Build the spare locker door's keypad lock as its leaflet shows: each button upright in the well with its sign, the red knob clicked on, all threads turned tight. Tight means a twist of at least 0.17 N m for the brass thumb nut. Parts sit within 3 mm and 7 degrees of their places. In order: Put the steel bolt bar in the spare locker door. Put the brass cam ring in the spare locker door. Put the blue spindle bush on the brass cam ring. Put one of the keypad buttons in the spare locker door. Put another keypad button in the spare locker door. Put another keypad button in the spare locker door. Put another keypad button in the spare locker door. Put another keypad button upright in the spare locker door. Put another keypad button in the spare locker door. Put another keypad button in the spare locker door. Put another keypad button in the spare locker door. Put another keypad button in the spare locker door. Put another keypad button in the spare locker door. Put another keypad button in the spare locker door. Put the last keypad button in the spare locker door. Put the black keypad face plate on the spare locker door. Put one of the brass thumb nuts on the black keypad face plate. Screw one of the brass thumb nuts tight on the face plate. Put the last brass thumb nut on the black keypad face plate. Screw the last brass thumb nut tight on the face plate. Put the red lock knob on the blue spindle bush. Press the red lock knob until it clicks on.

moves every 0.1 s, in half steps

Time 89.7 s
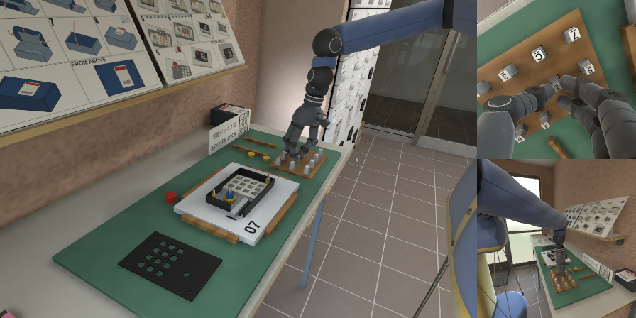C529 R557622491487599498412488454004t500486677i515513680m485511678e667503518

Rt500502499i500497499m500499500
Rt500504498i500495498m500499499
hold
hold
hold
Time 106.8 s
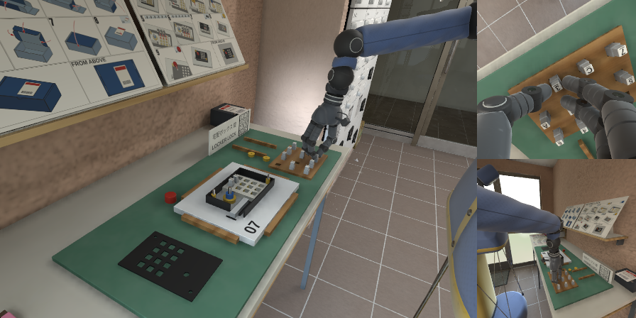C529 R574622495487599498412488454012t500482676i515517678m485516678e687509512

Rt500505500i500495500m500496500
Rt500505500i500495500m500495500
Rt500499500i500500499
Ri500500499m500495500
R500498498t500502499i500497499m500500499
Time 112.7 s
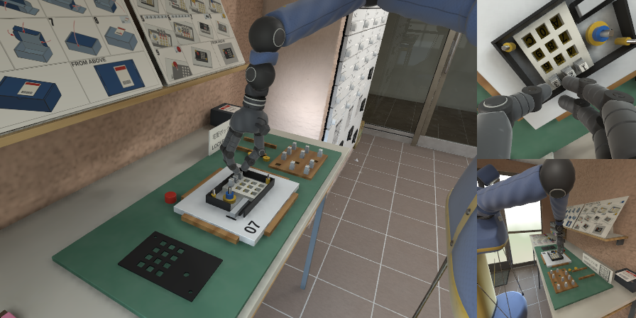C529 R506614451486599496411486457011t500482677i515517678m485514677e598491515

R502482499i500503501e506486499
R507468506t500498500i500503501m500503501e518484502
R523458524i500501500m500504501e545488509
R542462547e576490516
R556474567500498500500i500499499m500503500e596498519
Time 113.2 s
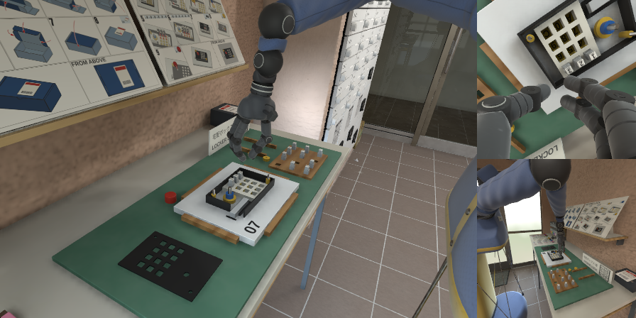C529 R513606459486599496411485457016t500480677i515519679m485517678e608486517

R567488580e607510517
R572494587502498499500m500501500e612516514
R573496591e617524511
R575496592502498499500e617526507
R577498592e613522500
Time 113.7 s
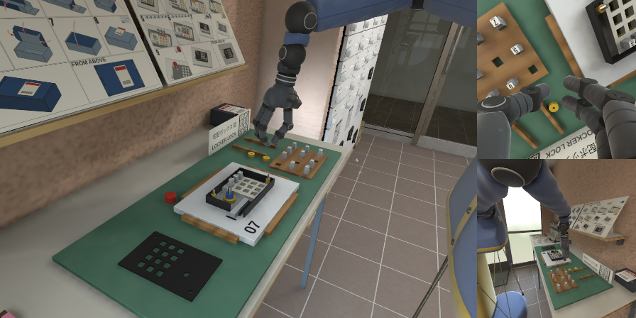C529 R533605484486599497412486455016t500480677i515519678m485518678e640491520

R577498592
R573500589502500499500
R567510582505498497500
R552524566e555522493
R533538543e534516496
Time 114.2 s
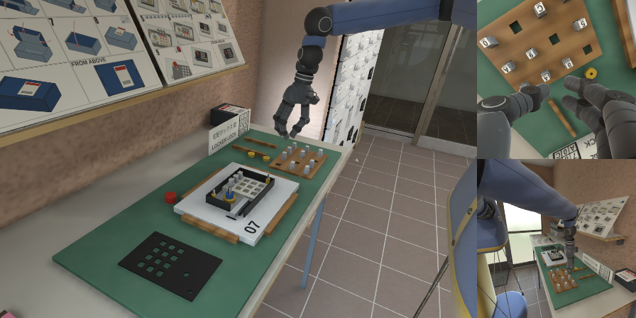C529 R550609506487599497412487454016t500480677i515519678m485518678e664498518

R518544521
R507534506
R502520499
hold
hold
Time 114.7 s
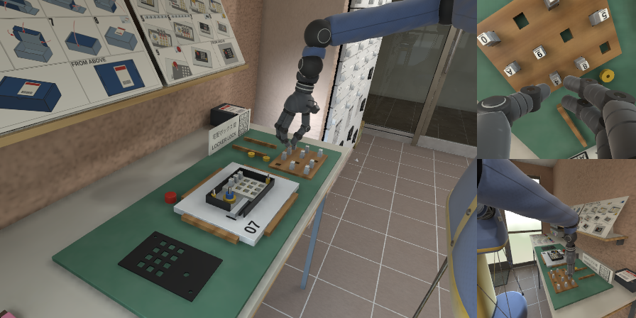C529 R552617508488599498412488454016t500480677i515519678m485518678e665500518

hold
hold
hold
R499508496t500502500i500499500m500499500
R499518496t500503499
R500522498t500504498i500498499m500498499
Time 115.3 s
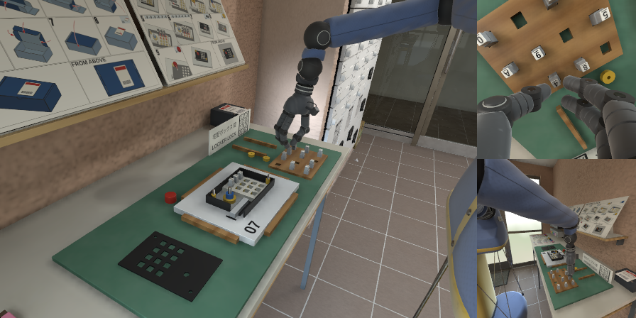C529 R551619508488599498412488454014t500481677i515518678m485518678e665501519

R502518499t500501500i500499500m500499500
R502508499
Rt500499501
hold
Rt500504500i500496500m500497500
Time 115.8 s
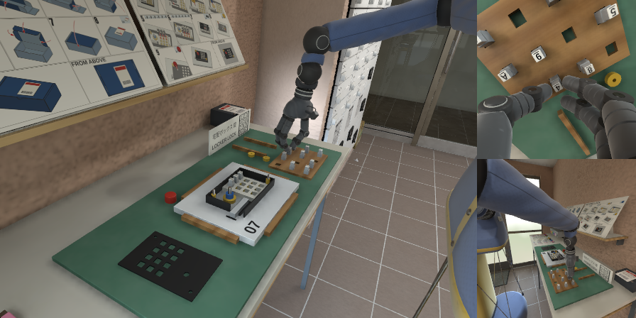C529 R552622508488599498412488454013t500482677i515517678m485517678e664502519

Rt500505500i500495500m500496500
Rt500505500i500495500m500496500
Rt500502500i500499500m500496500
Rt500499500m500496501
Rm500496500
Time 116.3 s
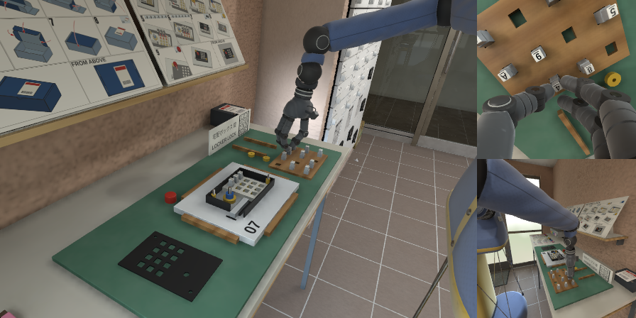C529 R552622508488599498412488454005t500486677i515515679m485512678e664502519

Rm500495500
Rt500505499i500497499m500499499
Rt500505498m500500499
Ri500496499m500500499
Rt500503499
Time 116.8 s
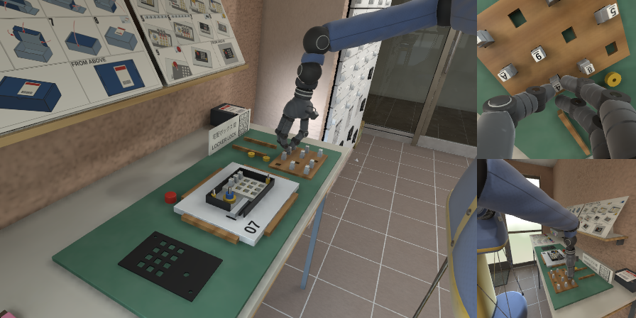C529 R552622508488599498412488454002t500487676i515515678m485509677e664502519

hold
hold
R499484496
R499468496
R496444491e509486498
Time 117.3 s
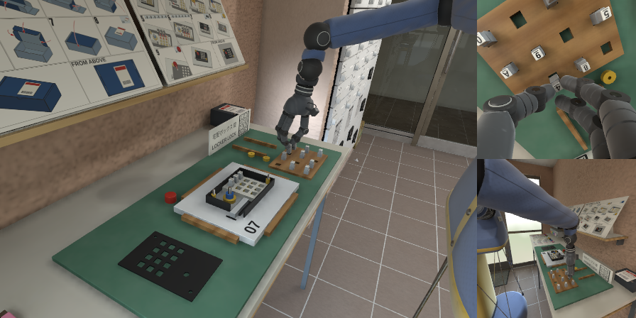C529 R552618508487599498412488454002t500487677i515514679m485509677e665501519

R488424481e498478500
R472418454e477472503
R459428433e453468505
R448450418498502500500e439466506
R442470408
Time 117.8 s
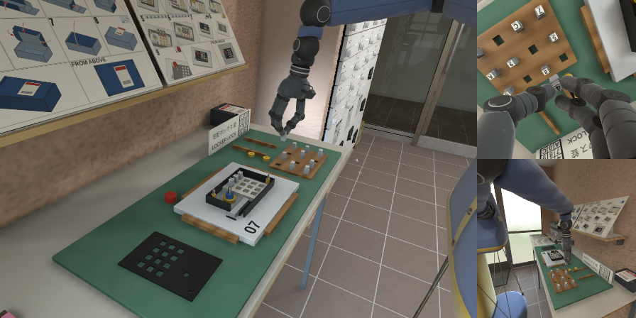C529 R541600492487599498412488455002t500487677i515514679m485509677e656493519

R438486405
R439494403
R439496401498502501500e407482501
R439496401e404478496
R439498403e398480490
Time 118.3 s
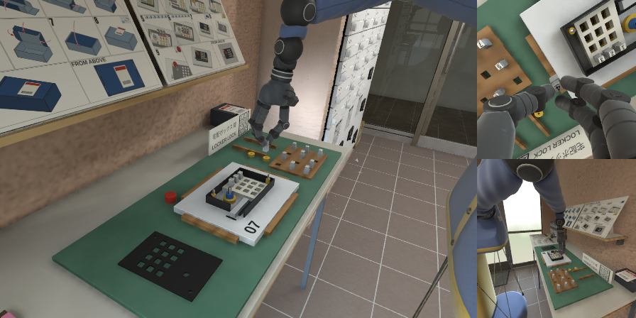C529 R524599466487599498411487456002t500487677i515514679m485509677e628485519

R441500404498500501500e398488486
R442502406e405494486
R447508413498502501500e408500482
R451518422e414508482
R457528432e426516484
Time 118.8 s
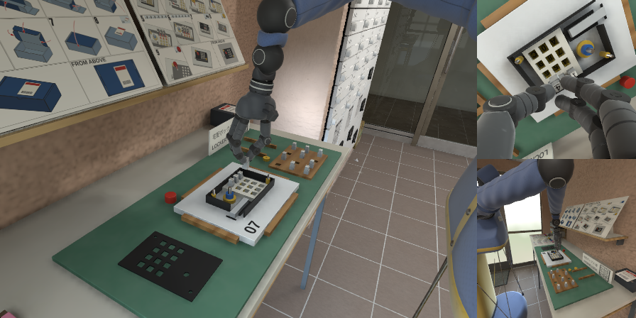C529 R509603443486599497411486457002t500487677i515514679m485509677e599482514

R473538450498500501500e446524487
R486540472
R496532489
R501518496
R500508498i500495498
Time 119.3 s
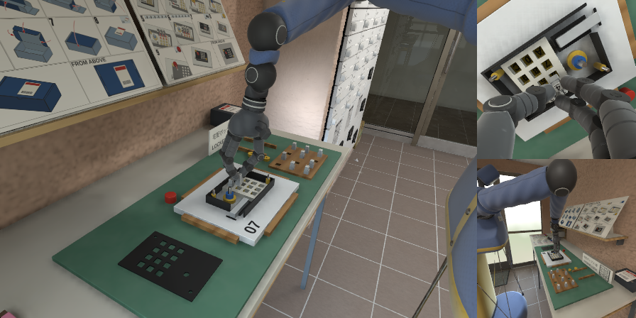C529 R506612438486599496411486457002t500487677i515514679m485509677e589488512

hold
hold
hold
R503498497
R505498495
R503500495
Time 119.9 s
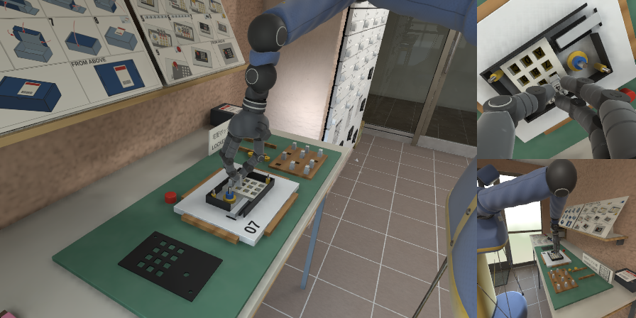C529 R506612438486599496411485457002t500487677i515514678m485509677e589488512

R501500496
R500502498
R500502498
R500504498
R501506496
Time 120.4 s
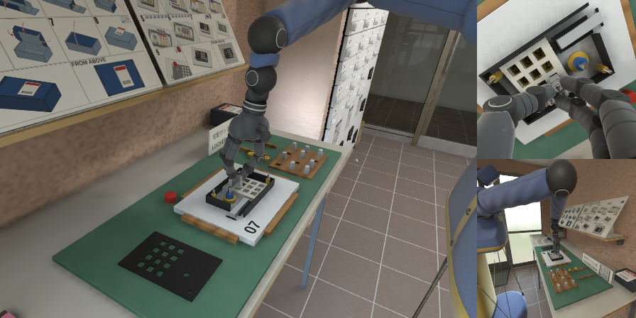C529 R506613438486599496411485457002t500487677i515514678m485509677e589489512

R501504496
hold
hold
Rt500502499i500497499
Rt500501500i500499500
Rt500499500i500501500m500501500
